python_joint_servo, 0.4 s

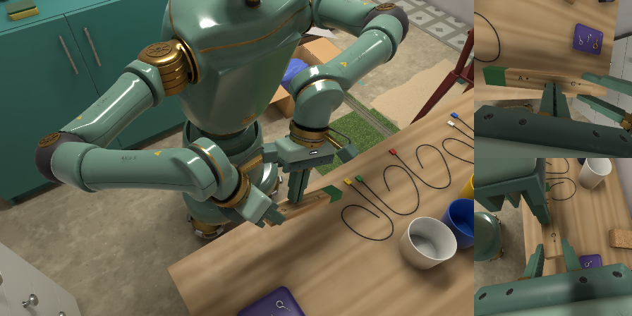R joints 116 68 -78 108 -95 89 101, 554 -255 122, 25 51 -82, 95 0 30, 31. L joints 129 -11 -91 70 121 -85 98, 550 -189 116, 28 -31 -91, -20 -94 26, 2. Torso joints 147. Camera 763 -489 699, -48 36 -80, 59 81 0
right.servo_j([2.017, 1.191, -1.353, 1.887, -1.651, 1.546, 1.757])
right.gripper.move(0.031)
left.servo_j([2.252, -0.187, -1.594, 1.221, 2.112, -1.477, 1.705])
left.gripper.move(0.002)
torso.move(0.147)

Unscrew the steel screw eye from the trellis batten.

right.servo_j([2.016, 1.192, -1.351, 1.885, -1.646, 1.547, 1.759])
right.gripper.move(0.022)
left.servo_j([2.265, -0.191, -1.612, 1.217, 2.121, -1.464, 1.822])
left.gripper.move(0.000)
